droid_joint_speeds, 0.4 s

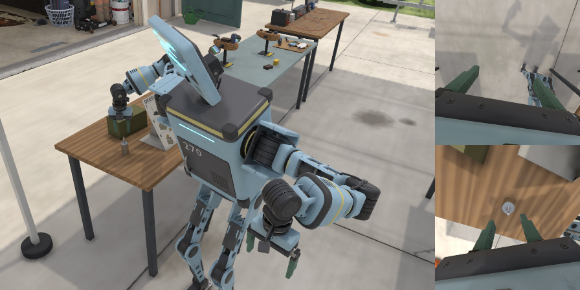R joints 97 145 -106 119 -92 65 110, 26 -617 150, 0 0 -100, -69 73 0, 51. L joints 138 82 -96 107 -79 111 -154, 379 477 383, 0 0 -100, 0 -100 0, 110. Torso joints 465. Base. Camera 955 735 1134, -66 -51 -55, -64 76 5

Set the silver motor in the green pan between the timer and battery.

[-0.05, -0.02, -0.05, -0.01, 0.00, -0.09, 0.00, 0.54, 0.00, 0.00, 0.00, 0.00, 0.00, 0.00, 0.00, 0.00, 0.000, 0.000, 0.000, 0.000]
